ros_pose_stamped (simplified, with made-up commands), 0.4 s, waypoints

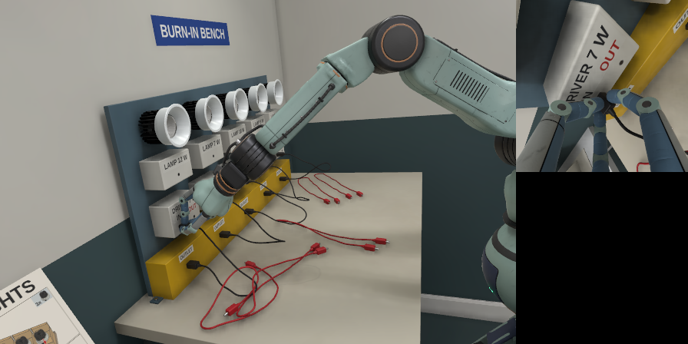R 700 245 964, 78 0 -63, -63 1 -78, 12, tips 0 -6 143, 17 6 147, -17 6 147. Base. Camera 180 926 1298, 41 -87 -27, -91 -39 -13
pose: {position: {x: 0.7003, y: 0.2452, z: 0.9636}, orientation: {x: -0.633, y: 0.642, z: -0.305, w: 0.307}}
gripper: {position: 0.0120}
thumb: {thumb_x: 0.0000, thumb_y: -0.0056, thumb_z: 0.1425}
index: {index_x: 0.0175, index_y: 0.0060, index_z: 0.1470}
middle: {middle_x: -0.0169, middle_y: 0.0062, middle_z: 0.1469}
base: {forward: 0.0000, left: 0.0000, turn_left: 0.000}

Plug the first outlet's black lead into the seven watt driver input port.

pose: {position: {x: 0.6995, y: 0.2450, z: 0.9630}, orientation: {x: -0.634, y: 0.642, z: -0.304, w: 0.306}}
gripper: {position: 0.0271}
thumb: {thumb_x: 0.0000, thumb_y: -0.0226, thumb_z: 0.1462}
index: {index_x: 0.0190, index_y: 0.0103, index_z: 0.1464}
middle: {middle_x: -0.0199, middle_y: 0.0113, middle_z: 0.1459}
base: {forward: -0.0001, left: 0.0000, turn_left: 0.000}
